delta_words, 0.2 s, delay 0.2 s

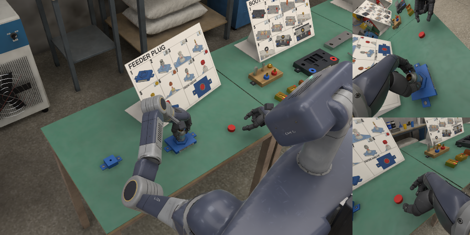R 276 998 965, -69 71 17, 23 0 97, 27, tips 16 18 124, 15 76 125, 6 43 75, -10 40 66, -21 39 59. L 16 995 908, 0 100 1, -69 0 -72, 28, tips 24 -25 124, 23 -68 125, 5 -67 124, -10 -40 60, -21 -39 55. Base. Camera 1051, 0 71 71, 100 0 0

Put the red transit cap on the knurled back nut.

R right 0 open 1t500500500i500500500m500500500r500500499l500500500 L right 1 down 2 near 1 cw 13 close 14t486480494i499513497m502508498r500499497l500498497 B500500500
